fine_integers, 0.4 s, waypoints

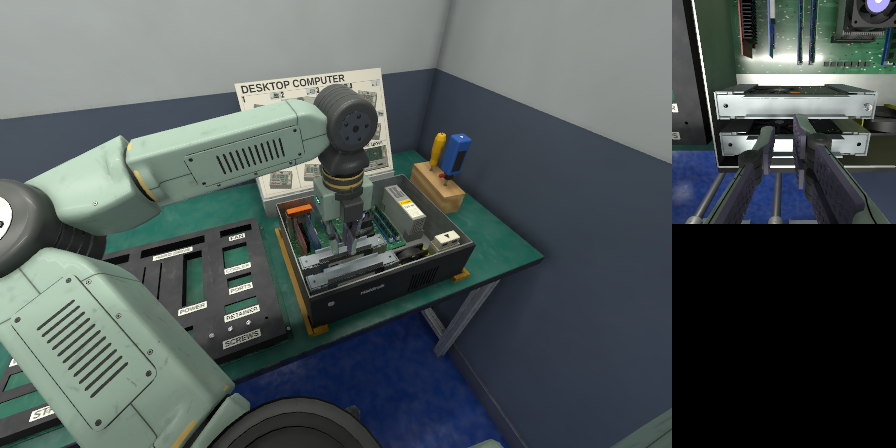R 553 -165 126, 0 -1 -100, 0 -100 1, 18. Base. Camera 233 -29 513, 67 -26 -69, -36 -93 0
55274,-16495,12624,31361,46,48,1812,0,0,0

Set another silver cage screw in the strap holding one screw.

52786,-1647,10627,31442,48,-67,1811,3,3,0
